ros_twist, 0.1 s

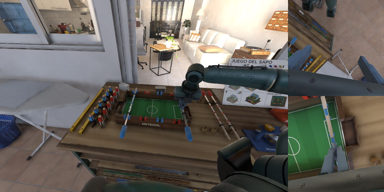R 413 -374 101, 17 -10 -98, -48 -88 1, 7. L 266 231 394, 0 0 -100, 0 100 0, 110. Base. Head -22 38. Camera 109 -33 483, 73 -30 -61, -37 -93 0

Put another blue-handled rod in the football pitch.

right_twist: {linear: {x: 0.107, y: 0.202, z: -0.010}, angular: {x: 0.00, y: 0.00, z: 0.00}}
right_gripper: {position: 0.000}
left_twist: {linear: {x: 0.000, y: 0.000, z: 0.000}, angular: {x: 0.00, y: 0.00, z: 0.00}}
left_gripper: {position: 0.110}
cmd_vel: {linear: {x: 0.000, y: 0.000}, angular: {z: 0.00}}
head: {pan: 0.00, tilt: 0.00}
